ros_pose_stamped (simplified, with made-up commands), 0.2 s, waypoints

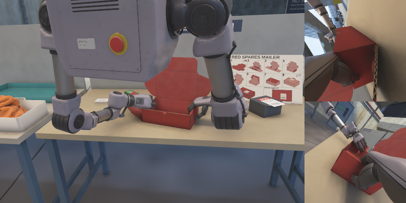R 473 -115 35, 3 32 -95, 5 95 32, 3, tips 16 46 120, 22 63 124, 5 64 125, -13 67 121, -34 74 109. L 503 137 60, 92 -3 -39, 2 100 -3, 0, tips 14 -42 124, 21 -53 126, 5 -54 126, -11 -44 119, -28 -48 110. Base. Camera -513 -313 520, 85 37 -37, 38 -92 -4
right_pose: {position: {x: 0.4729, y: -0.1148, z: 0.0354}, orientation: {x: 0.025, y: 0.986, z: 0.163, w: 0.009}}
right_gripper: {position: 0.0026}
right_thumb: {thumb_x: 0.0160, thumb_y: 0.0462, thumb_z: 0.1202}
right_index: {index_x: 0.0219, index_y: 0.0634, index_z: 0.1245}
right_middle: {middle_x: 0.0050, middle_y: 0.0642, middle_z: 0.1248}
right_ring: {ring_x: -0.0125, ring_y: 0.0666, ring_z: 0.1211}
right_little: {little_x: -0.0338, little_y: 0.0742, little_z: 0.1088}
left_pose: {position: {x: 0.5029, y: 0.1368, z: 0.0598}, orientation: {x: 0.002, y: 0.834, z: -0.018, w: 0.551}}
left_gripper: {position: 0.0000}
left_thumb: {thumb_x: 0.0141, thumb_y: -0.0419, thumb_z: 0.1238}
left_index: {index_x: 0.0210, index_y: -0.0535, index_z: 0.1258}
left_middle: {middle_x: 0.0050, middle_y: -0.0537, middle_z: 0.1257}
left_ring: {ring_x: -0.0105, ring_y: -0.0439, ring_z: 0.1195}
left_little: {little_x: -0.0284, little_y: -0.0485, little_z: 0.1097}
base: {forward: 0.0000, left: 0.0000, turn_left: 0.000}

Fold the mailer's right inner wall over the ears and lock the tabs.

right_pose: {position: {x: 0.4724, y: -0.1174, z: 0.0208}, orientation: {x: 0.038, y: 0.985, z: 0.171, w: 0.008}}
right_gripper: {position: 0.0000}
right_thumb: {thumb_x: 0.0206, thumb_y: 0.0712, thumb_z: 0.1069}
right_index: {index_x: 0.0199, index_y: 0.0434, index_z: 0.1171}
right_middle: {middle_x: 0.0050, middle_y: 0.0540, middle_z: 0.1209}
right_ring: {ring_x: -0.0125, ring_y: 0.0622, ring_z: 0.1198}
right_little: {little_x: -0.0335, little_y: 0.0699, little_z: 0.1089}
left_pose: {position: {x: 0.5019, y: 0.1365, z: 0.0580}, orientation: {x: 0.005, y: 0.832, z: -0.020, w: 0.555}}
left_gripper: {position: 0.0004}
left_thumb: {thumb_x: 0.0201, thumb_y: -0.0731, thumb_z: 0.1077}
left_index: {index_x: 0.0190, index_y: -0.0335, index_z: 0.1167}
left_middle: {middle_x: 0.0050, middle_y: -0.0370, middle_z: 0.1150}
left_ring: {ring_x: -0.0105, ring_y: -0.0448, ring_z: 0.1200}
left_little: {little_x: -0.0286, little_y: -0.0484, little_z: 0.1097}
base: {forward: 0.0001, left: -0.0001, turn_left: 0.000}
